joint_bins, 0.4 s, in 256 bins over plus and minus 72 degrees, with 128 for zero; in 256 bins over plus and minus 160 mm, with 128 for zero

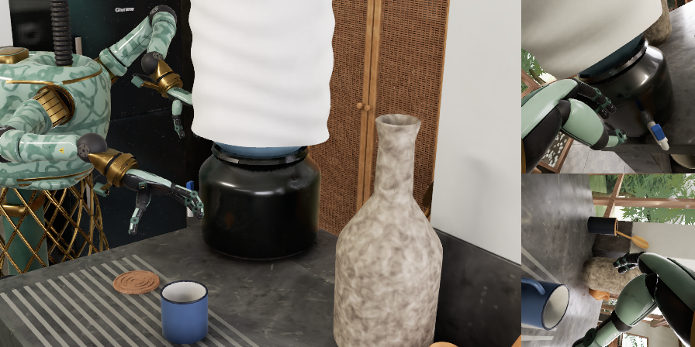R joints 123 92 65 80 -98 -35 -47, 445 -541 179, 39 -60 -70, 90 42 14, 81, tips 13 -22 97, 18 100 97, 3 101 98. L joints 134 14 69 119 68 50 -67, 377 -70 207, 10 -33 -94, -96 21 -18, 27, tips 12 -20 104, 18 -59 105, 3 -60 105. Torso joints 709. Camera 784 -1769 735, -13 93 -34, 99 14 1

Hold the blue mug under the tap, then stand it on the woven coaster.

107 116 119 105 175 166 84 255 128 128 128 128 128 128 128 128 128 119 128 125 134 105 128 143 96 128 128 128 128 128 128 128 128 128 128
